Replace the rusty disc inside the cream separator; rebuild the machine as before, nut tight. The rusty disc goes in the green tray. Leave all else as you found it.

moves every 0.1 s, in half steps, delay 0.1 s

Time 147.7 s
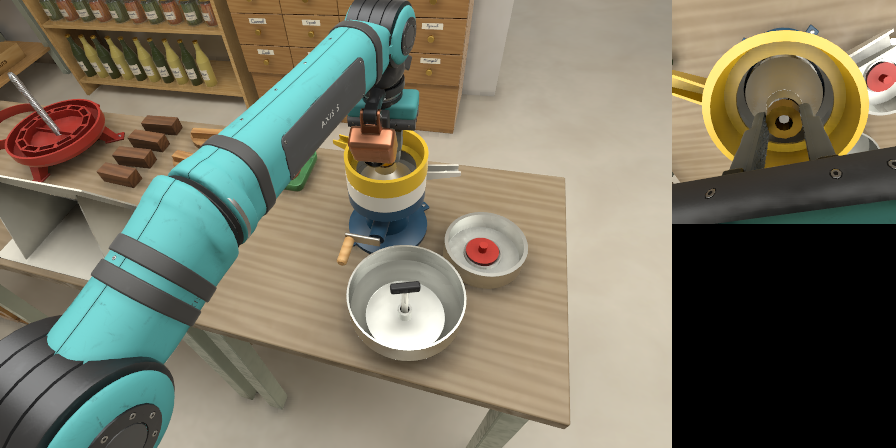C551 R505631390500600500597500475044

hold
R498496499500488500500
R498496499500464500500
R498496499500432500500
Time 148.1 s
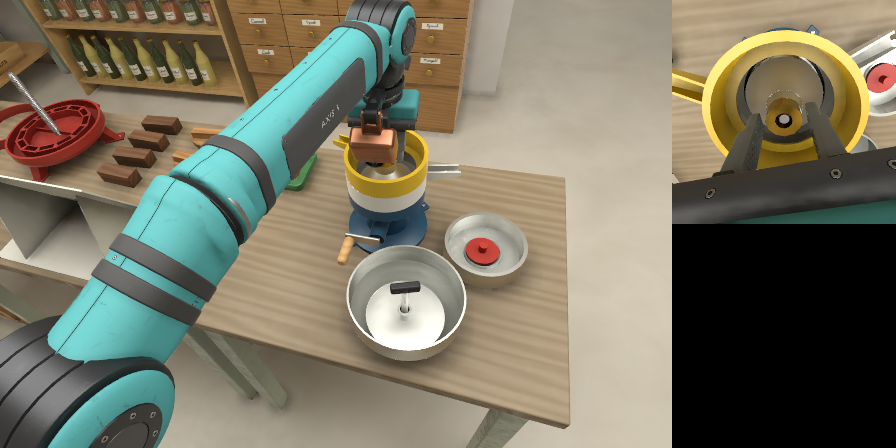C551 R505631390500600500598500482045

R498498498500400500500
R498498498500380500500
R498498498500372500500
R499496498501368498500
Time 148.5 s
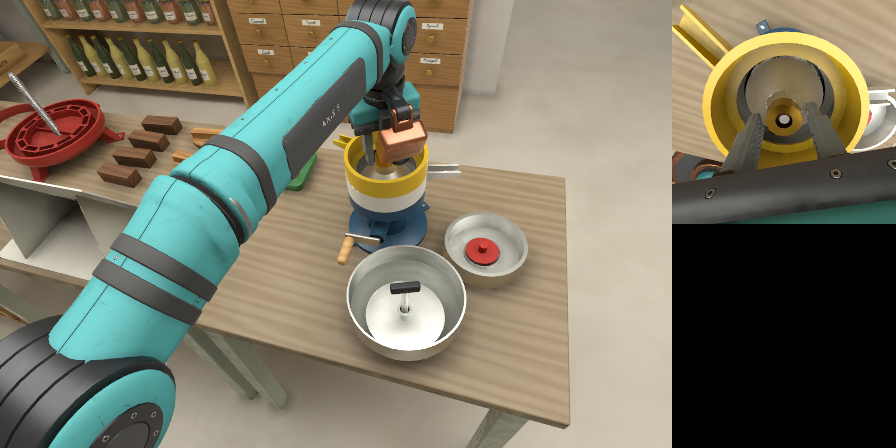C551 R505631390500600500590500543045

R499496497501368498500
R497496498501368498500
R497496497500368500500
R497496499500366500500
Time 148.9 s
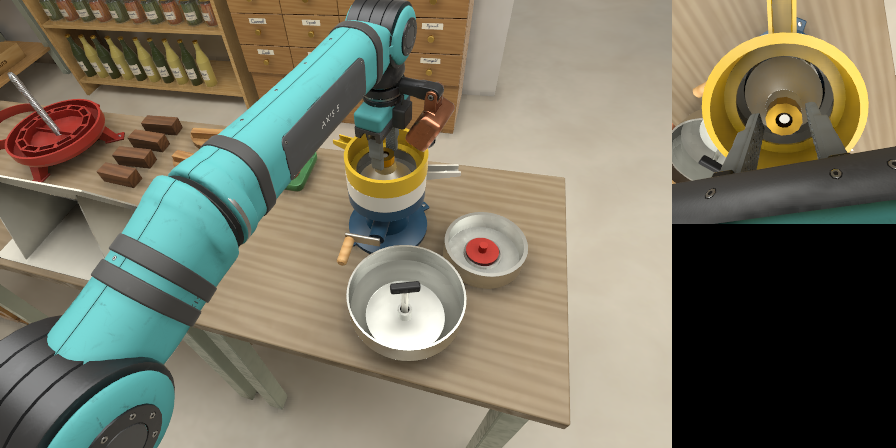C551 R505631390500600500535500594045

R497496499500366500500
R498498498500366500500
R498498498500368498500
R499498498500368498500
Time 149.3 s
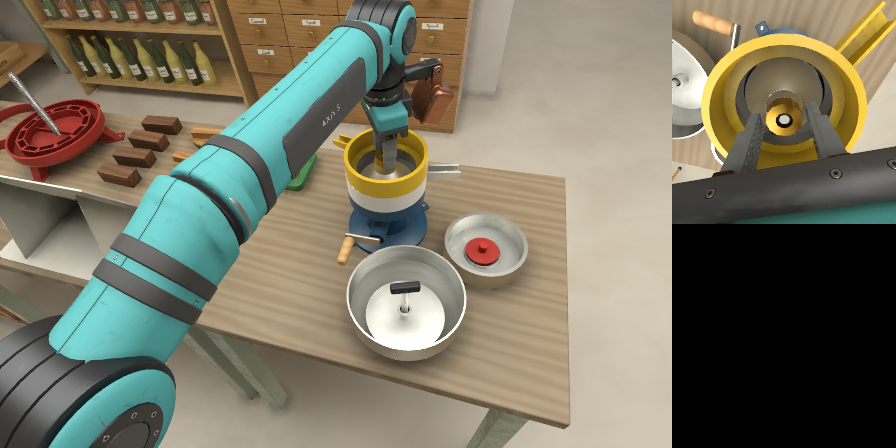C551 R505631390500600500459500591045

R498496499500368500500
R497496498500368500500
R499496499500368500500
R498496497500368500500
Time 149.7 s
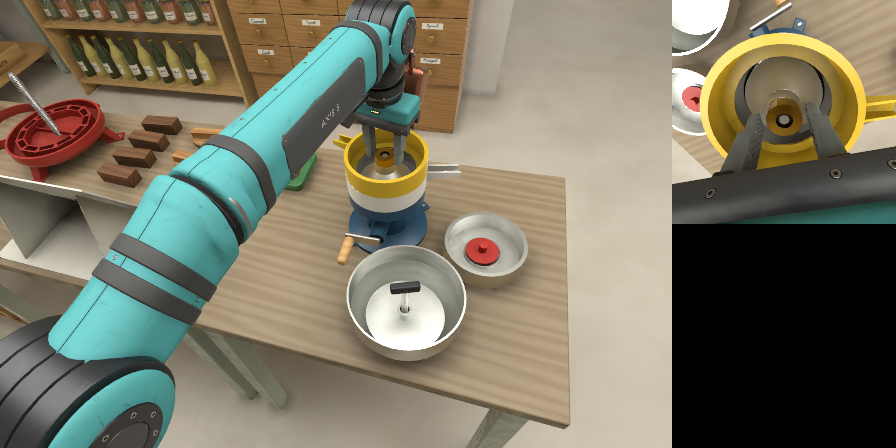C551 R505631390500600500407500536045

R497496499500366500500
R498498498500366500500
R498498498500366500500
R498498498500368500500
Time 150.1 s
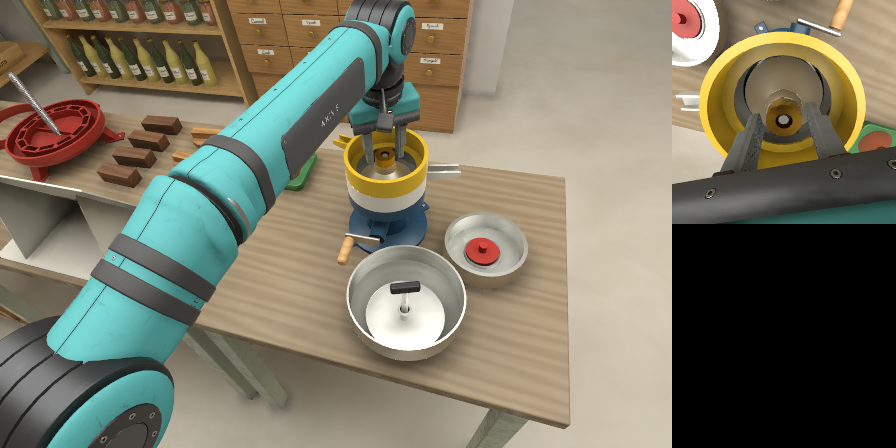C551 R505631390500600500408500460045

R498496499500368500500
R498496499500368500500
R499496499500368500500
R497496499500368500500
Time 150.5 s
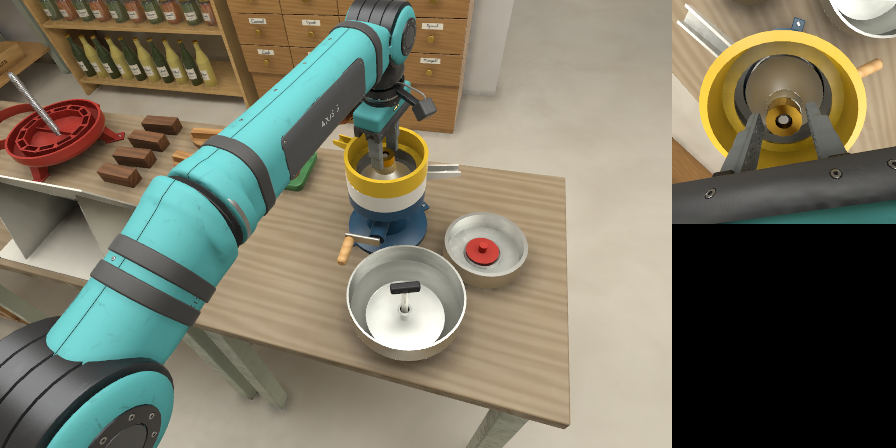C551 R505631390500600501471501404045

R497498499500366500500
R498498498500376500500
R498498498498394500500
R498496498498424500500
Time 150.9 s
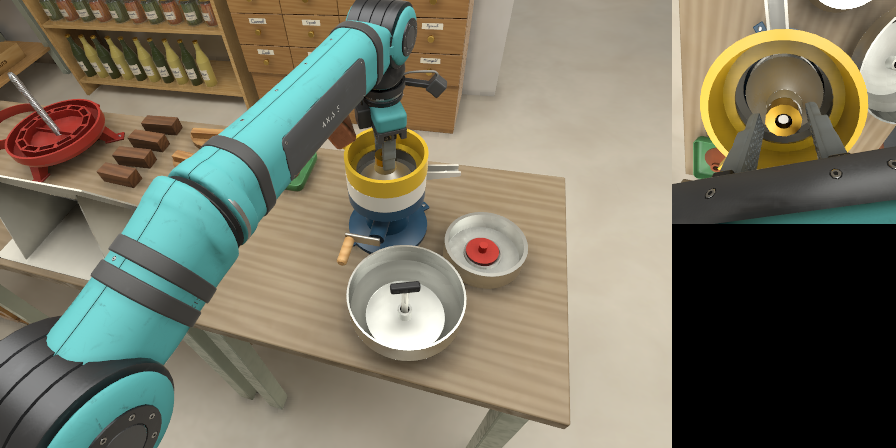C551 R505631390500600500539500408045

hold
R496496498501482498500
hold
hold
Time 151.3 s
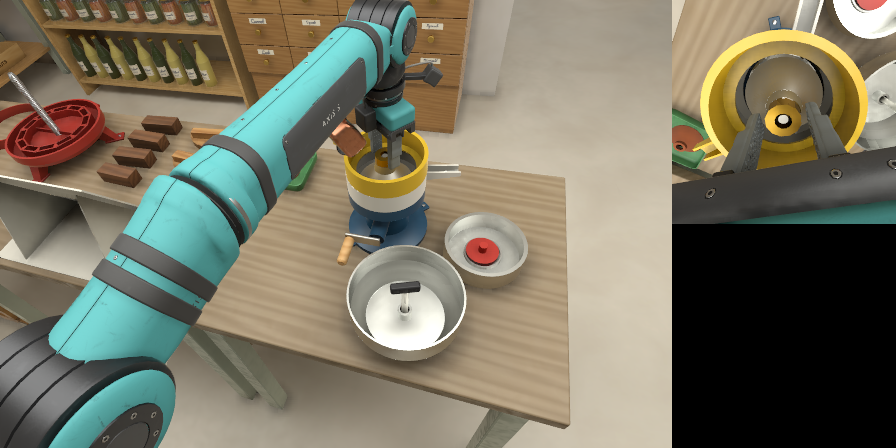C551 R505631390500600500551500414045

hold
R498498499500500500460
R498498499500500500460
R498498499500500500461
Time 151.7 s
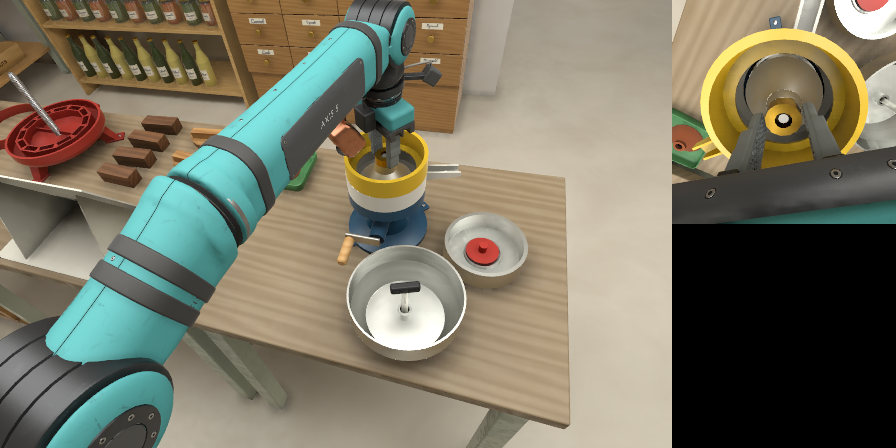C551 R505631390500600500551500414033

hold
R498498499500506500500
R498498499500526500500
R498498499500552500500
R499498497500584500500
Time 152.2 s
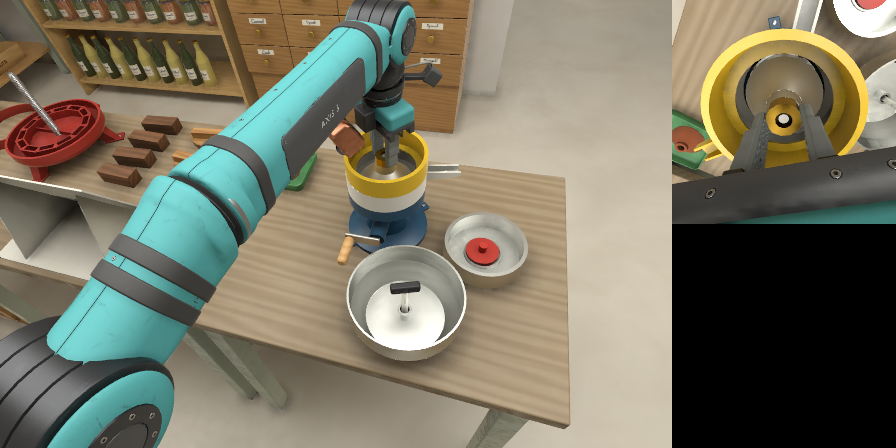C551 R505631390500600500539500408033

R499498497500610500500
R499498498500626500500
R498498498500630500500
R498498498500632500500
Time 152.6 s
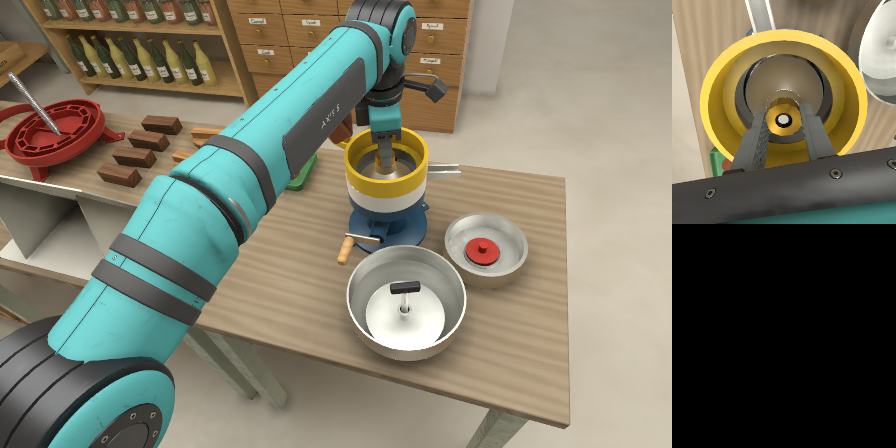C551 R505631390500600500483500402033

R498498499500632500500
R496498497502634499500
R498498497502634499500
R497498497500632500500
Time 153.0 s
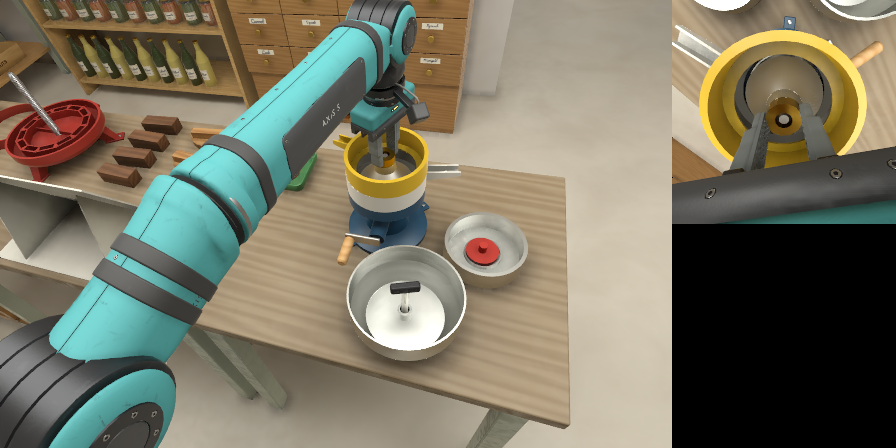C551 R505631390500600500419500442033

R498498496500632500500
R497498497502632501500
R498498498502634500500
R498498498500634500500
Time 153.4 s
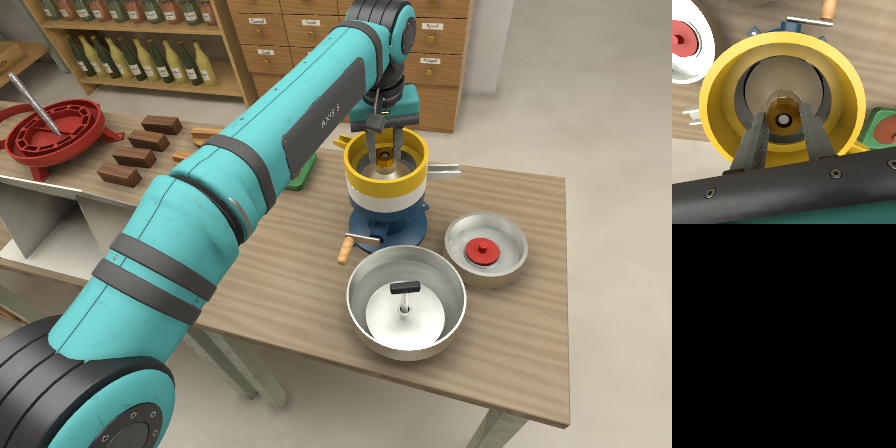C551 R505631390500600500401500515033

R497498497500634500500
R496498497500632500500
R498498497500632500500
R497500497500632500500
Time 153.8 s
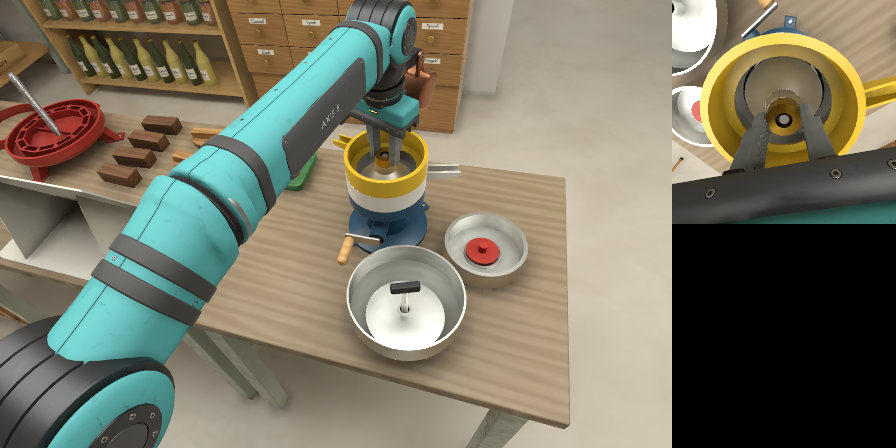C551 R505631390500600501448500586033

R497500498500634500500
R496500499500634500500
R496500497500632500500
R498500498500632500500
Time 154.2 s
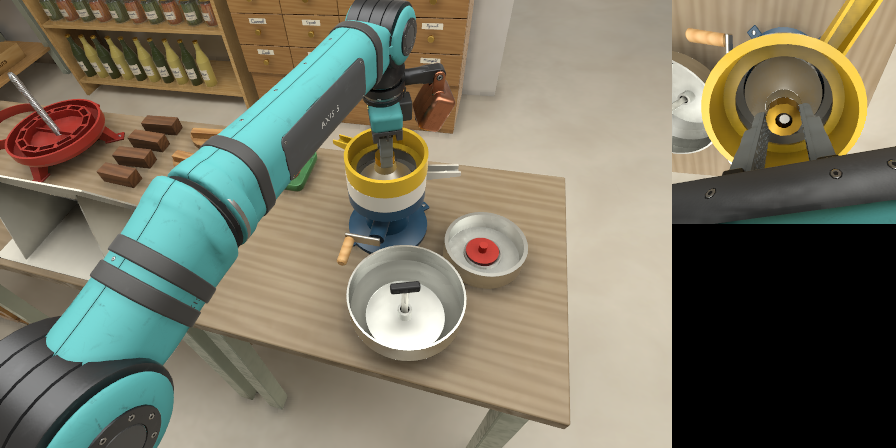C551 R505631390500600500514500599033

R498500499500632500500
R497500499500634500500
R497500500500634500500
R499500499500634500500
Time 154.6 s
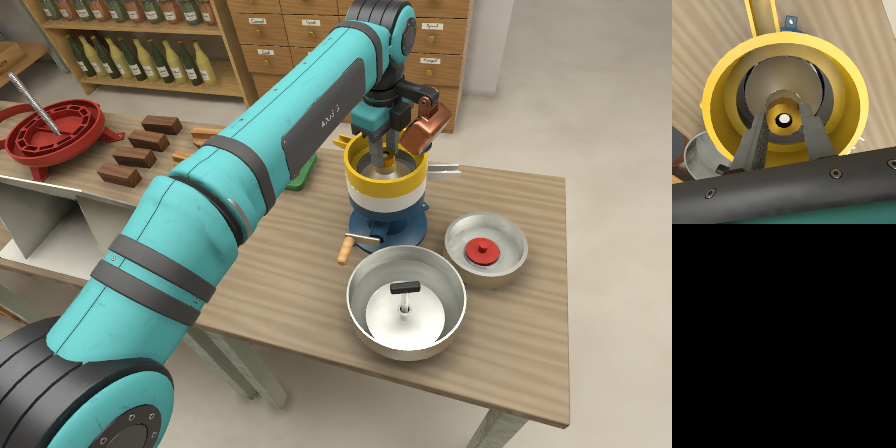C551 R505631390500600500585500553033

R498500499502630501500
R498500499502614501500
R498500500500592500500
R498500498500558500500
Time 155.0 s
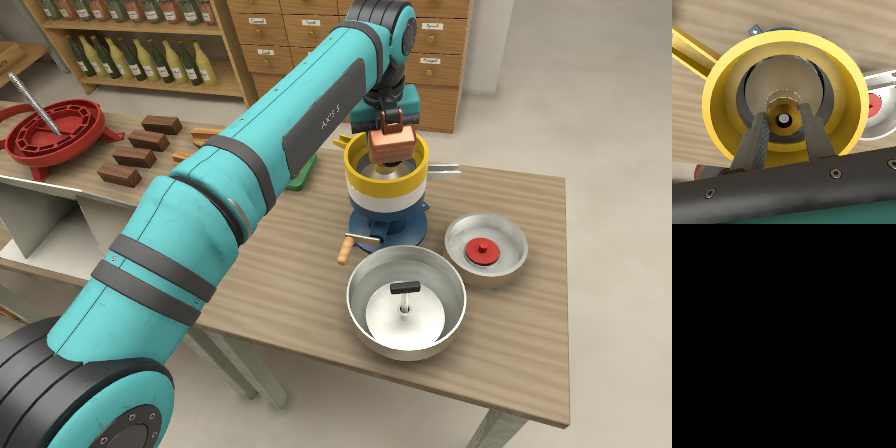C551 R505631390500600500600500493033

R498500498500530500500
hold
hold
hold
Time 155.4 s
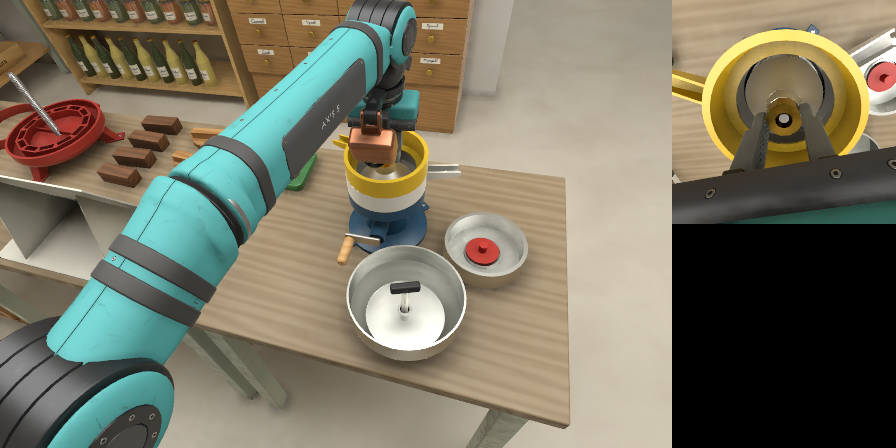C551 R505631390500600500597500474033

hold
R498500499499500498512
hold
hold
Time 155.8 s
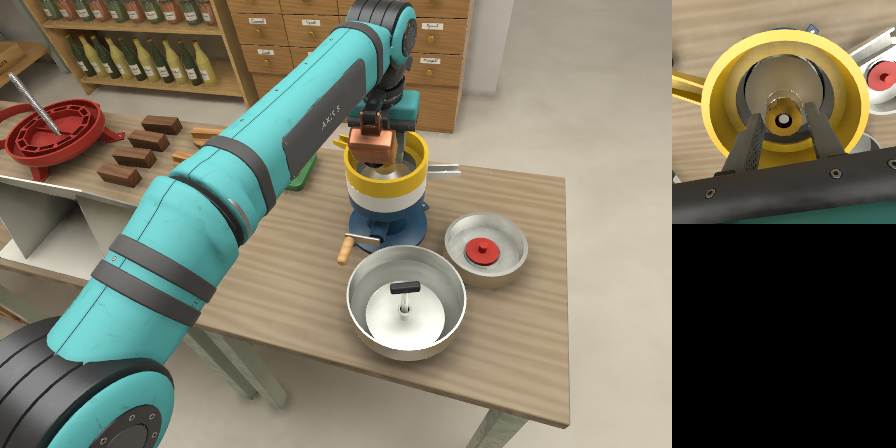C551 R505631390500600500597500474045

R498496499500498500500
R498496499500486500500
R498496499500462500500
R498496499500430500500
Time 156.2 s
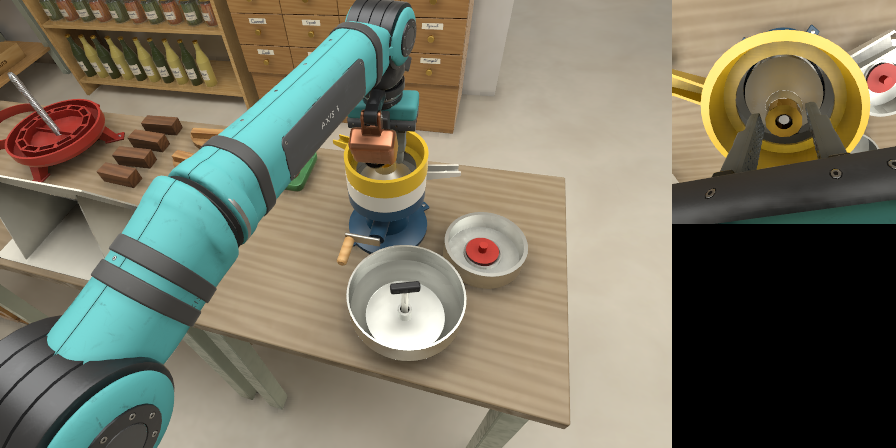C551 R505631390500600500598500481045

R498496498500400500500
R498496498500380500500
R498498498500372500500
R499498498501368498500
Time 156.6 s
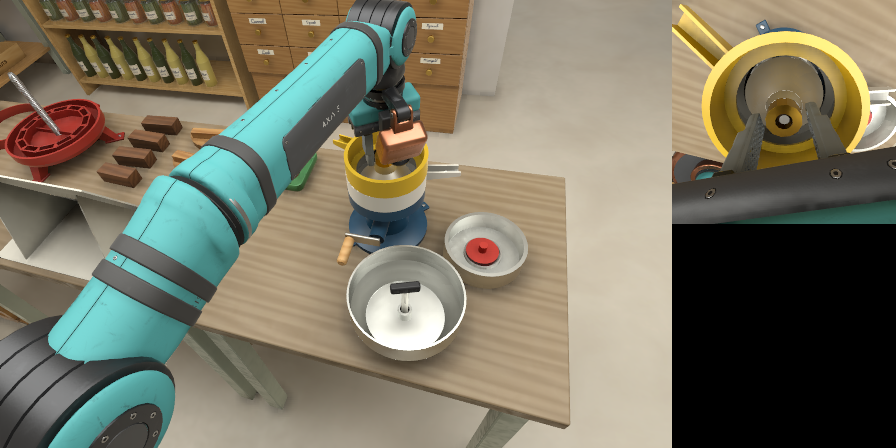C551 R505631390500600500590500543045

R498498499501368498500
R498496499501368498500
R497496497500368500500
R498496497500368500500
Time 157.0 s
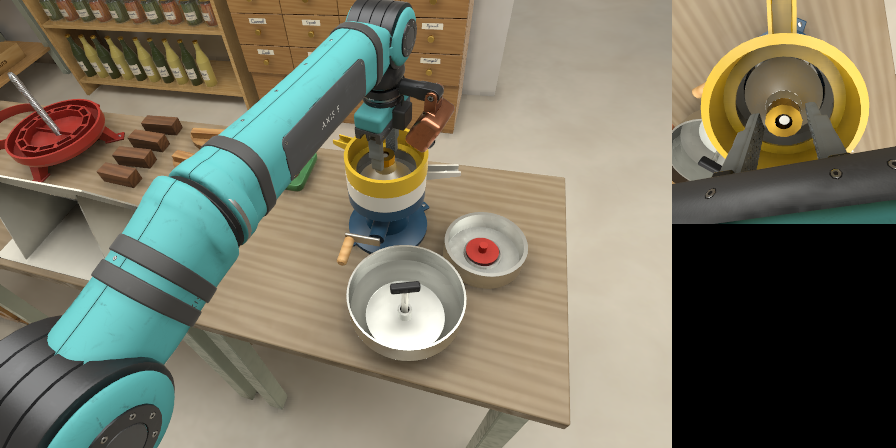C551 R505631390500600500535500594045

R497496499500366500500
R498496498500366498500
R498498500500366498500
R497498497500368498500
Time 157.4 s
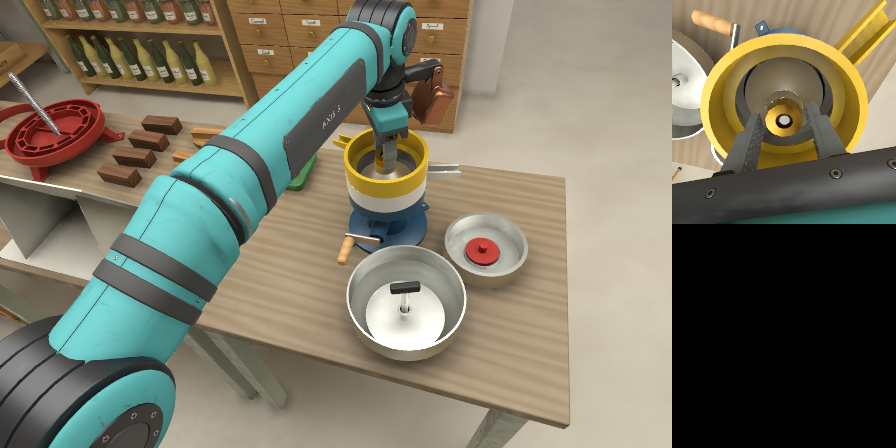C551 R505631390500600500450500586045

R496496498500368500500
R497496498500368500500
R499496499500368500500
R499498498500368500500
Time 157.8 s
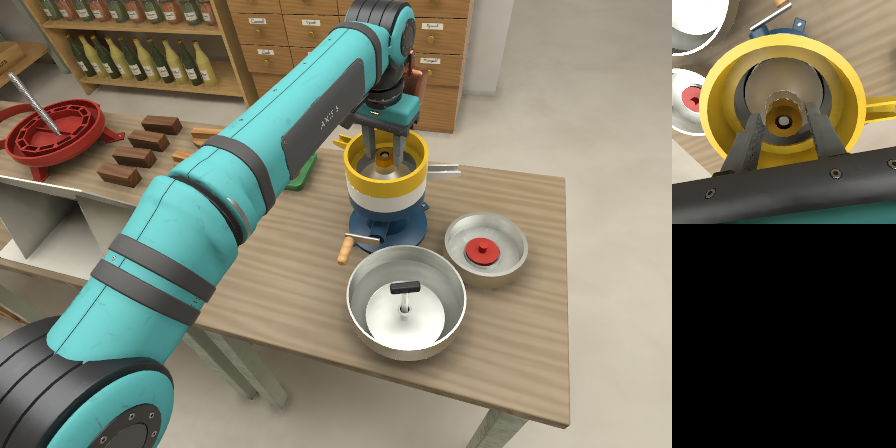C551 R505631390500600500407500536045

R499496498500368500500
R498496498500366500500
R498496498500366500500
R498498498500366500500
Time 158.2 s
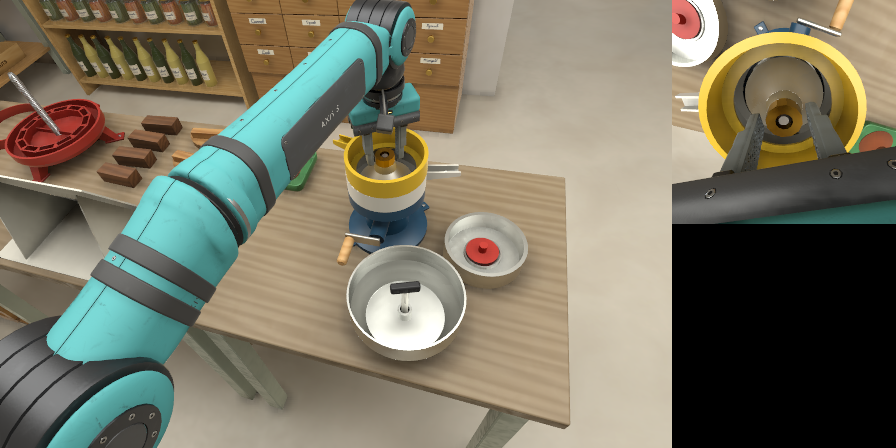C551 R505631390500600500408500460045

R498498499500368500500
R498498499500368500500
R497496500500368500500
R497496499500368500500
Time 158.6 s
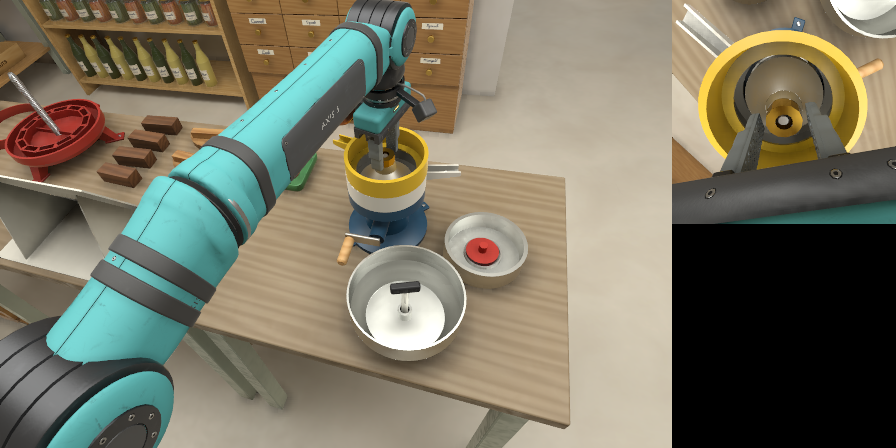C551 R505631390500600501462501407045

R497496499500368500500
R498498498500376498500
R498498498500394498500
R498496498498424500500
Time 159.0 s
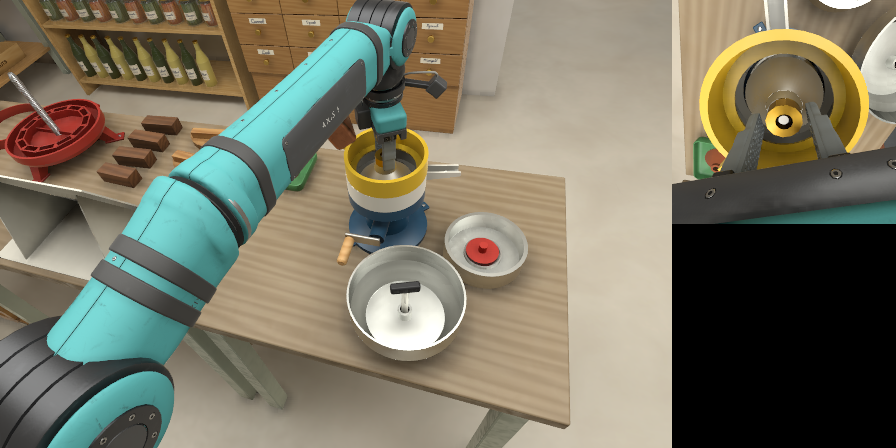C551 R505631390500600501533501406045

R499496497498456499500
hold
R497498498
hold
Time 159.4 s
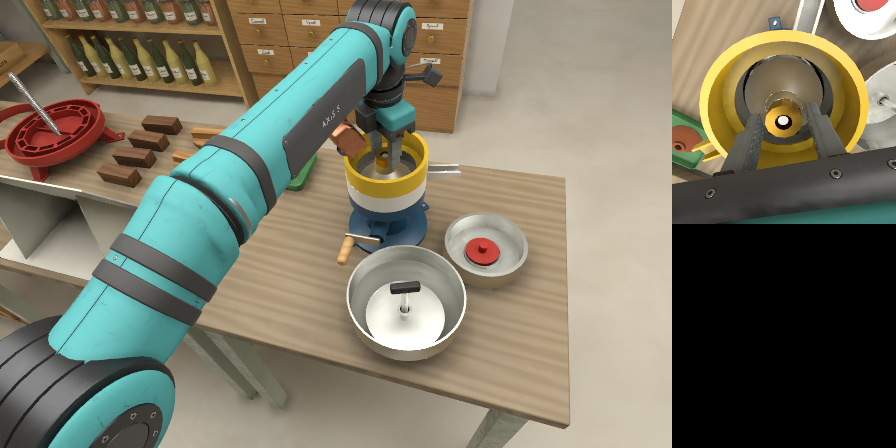C551 R505631390500600500551500414045

hold
R498496499500502500460
R498496499500502500460
R498496499500500500467
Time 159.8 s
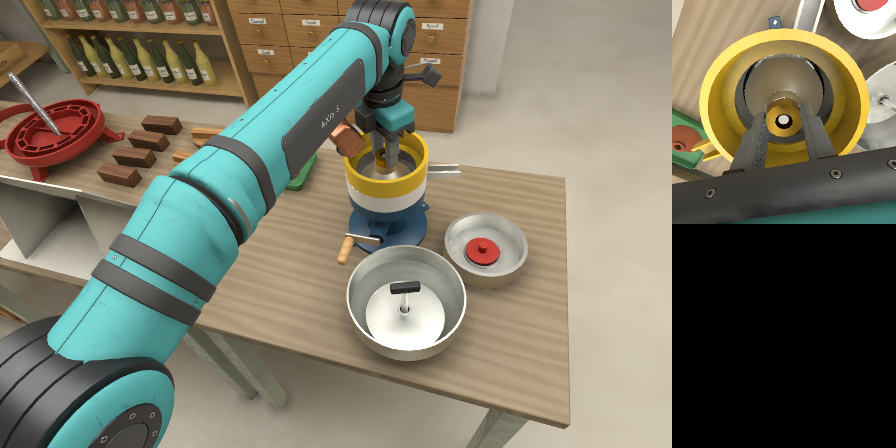C551 R505631390500600500550500414033

hold
R497496498500504500500
R497496498500526500500
R497496498502552501500
R499498497502584501500
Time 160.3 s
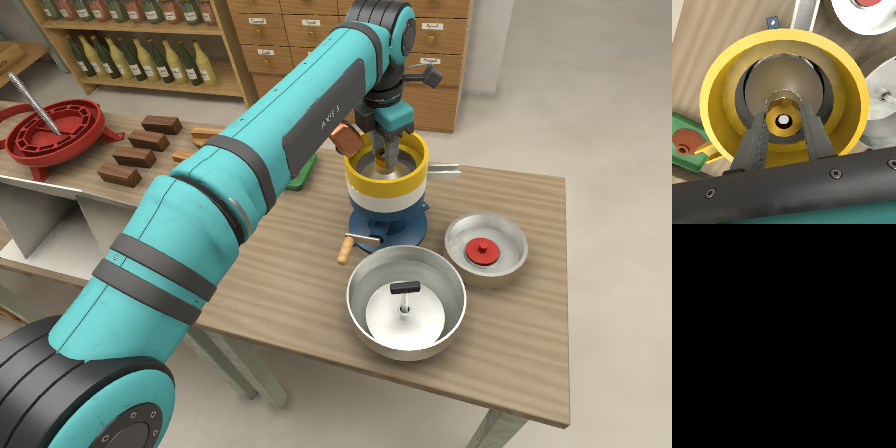C551 R505631390500600500534500406033

R499498497500610500500
R499498498500624500500
R498498498500630500500
R498498498502632500500
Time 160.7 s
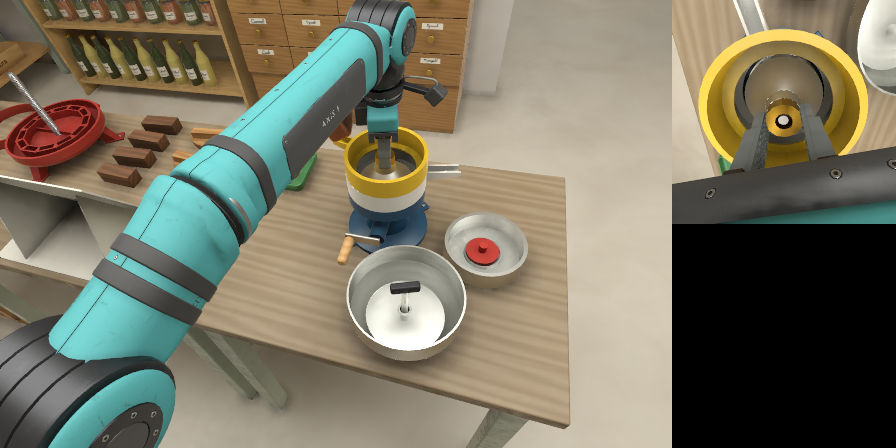C551 R505631390500600500474500404033

R498498499502634499500
R497498499502634499500
R498498497500632500500
R497498497500632500500
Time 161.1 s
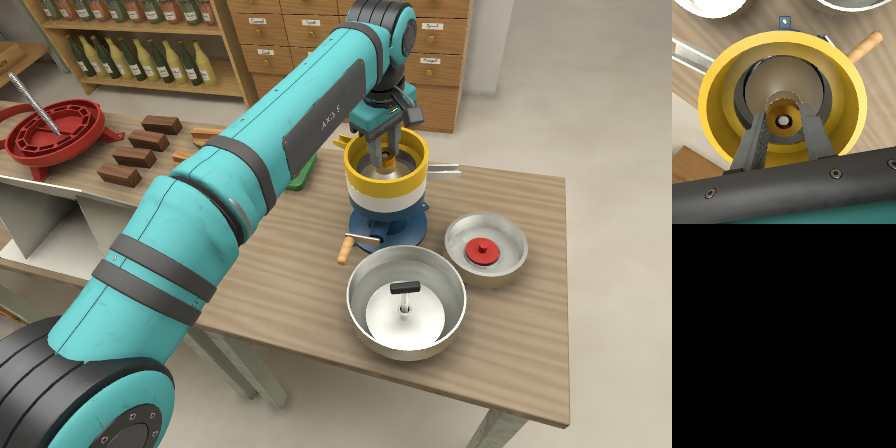C551 R505631390500600500413500450033

R497498498500632500500
R498498499500634500500
R498498498500634500500
R498498498502634500500
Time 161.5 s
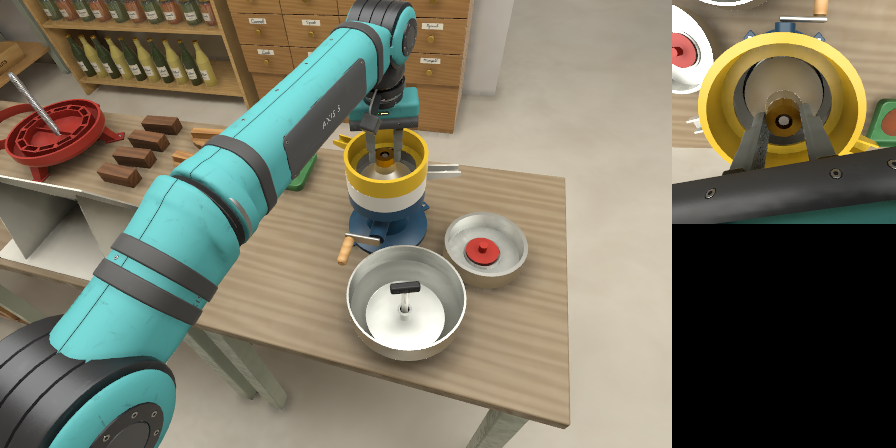C551 R505631390500600500406500534033

R498498499501632498500
R496498497499632498500
R498498497500632500500
R497498497500634500500
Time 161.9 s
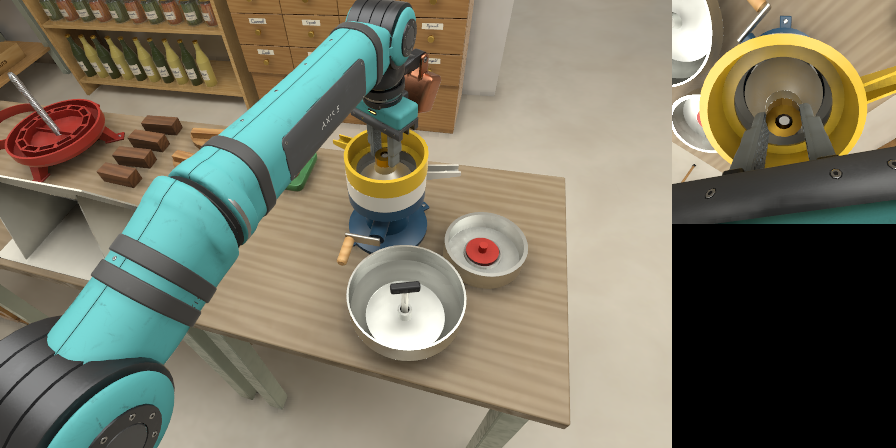C551 R505631390500600501457500590033

R497498498500634500500
R496498499500632500500
R498498498500632500500
R498498498500632500500
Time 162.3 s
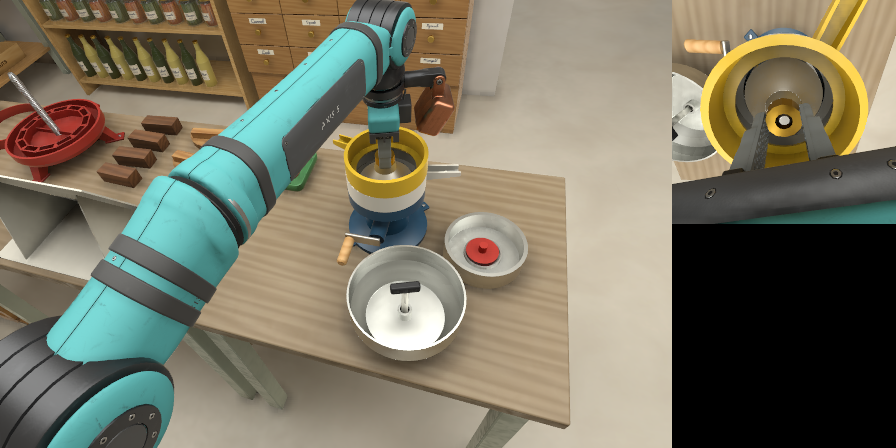C551 R505631390500600501523499597033

R498500499500634500500
R497500499500634500500
R499500498500634500500
R499500499500632500500
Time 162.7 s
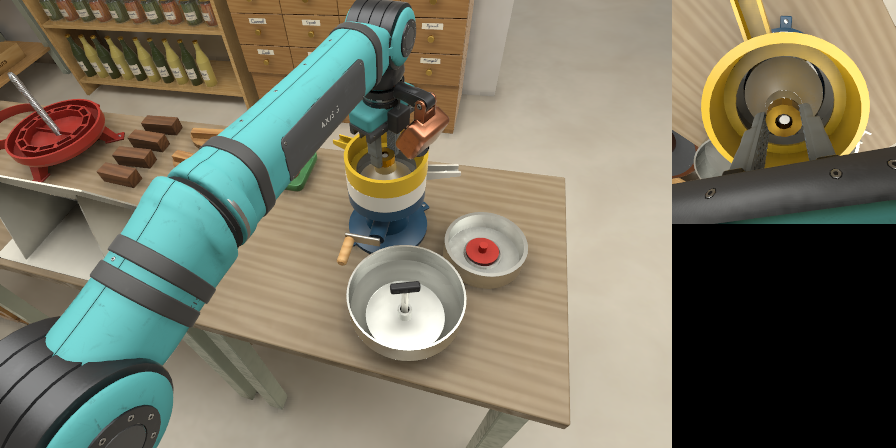C551 R505631390500600500590499544033

R498500499500630500500
R498500499500614500500
R498500498500594500500
R498500498500558500500
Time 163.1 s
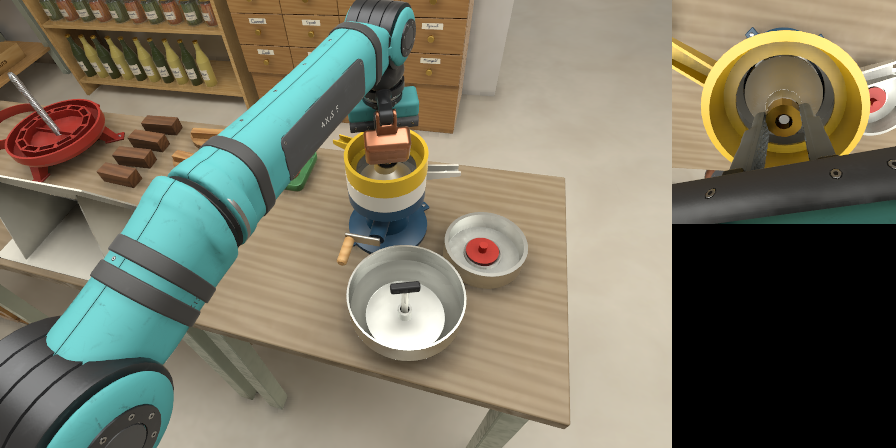C551 R505631390501600500599500487033

R498500498500530500500
hold
hold
hold
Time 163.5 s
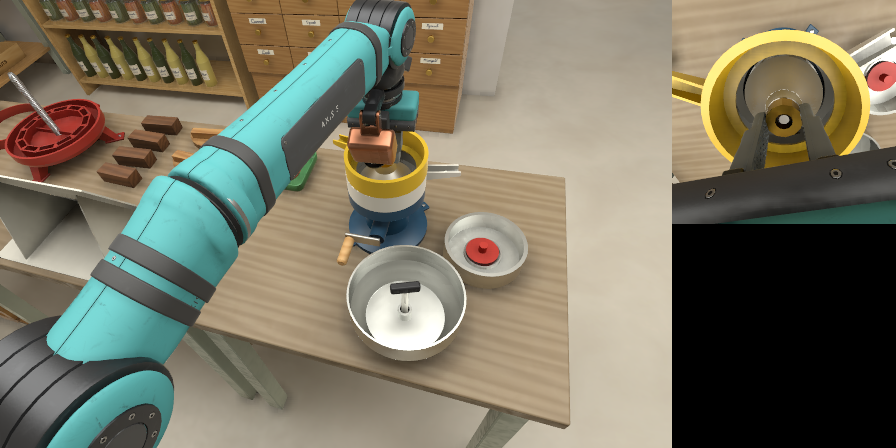C551 R505631390501600500597500474033

hold
R498496499500500500500
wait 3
R498496499500500500512
hold
hold
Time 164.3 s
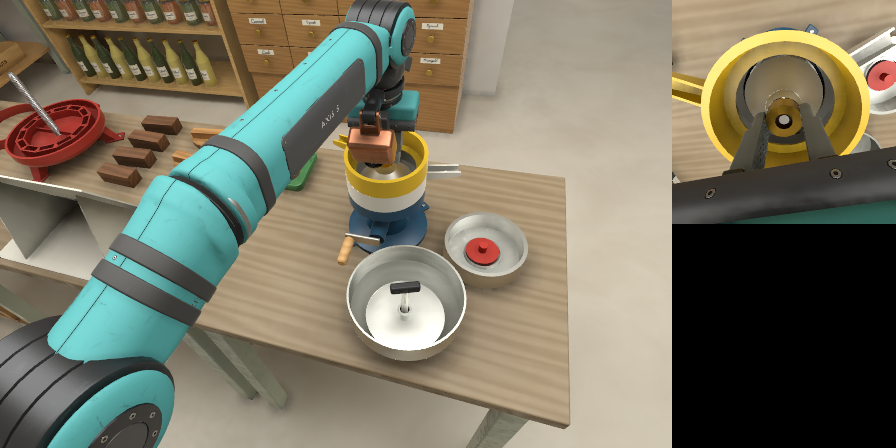C551 R505631390500600500596500474045

hold
R498498499500488500500
R498500499500466500500
R498500499500436500500
R498498498500406500500
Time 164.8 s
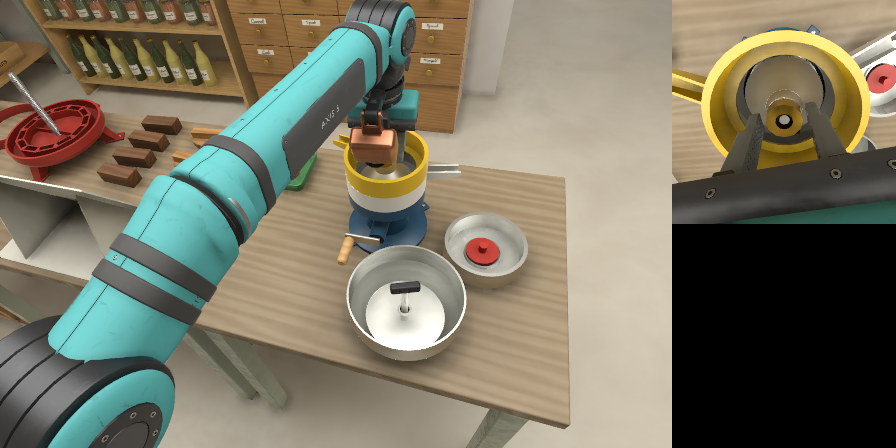C551 R505631390500600500599500484045

R498498498500384500500
R498498498500372500500
R498498498500368500500
R499496497500368500500
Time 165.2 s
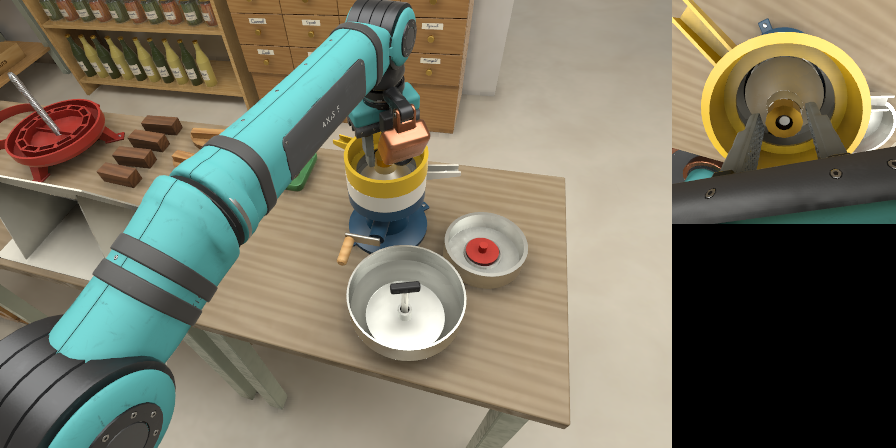C551 R505632390500600500588500548045

R497496498501368498500
R497496497501368499500
R496496498502368499500
R499496498500368500500
